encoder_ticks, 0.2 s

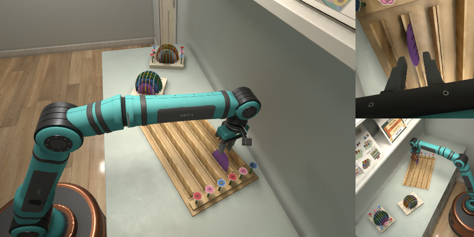R joints -7 25 69 -2 93 -108, 873 87 104, -11 -5 -99, -90 -41 12, 29. Base. Camera 636 -414 792, 7 70 -71, 100 -8 2
1971,2327,2835,2023,3102,824,29,0,0,2048

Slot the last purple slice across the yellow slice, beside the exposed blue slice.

1972,2324,2861,2024,3079,824,29,0,0,2048
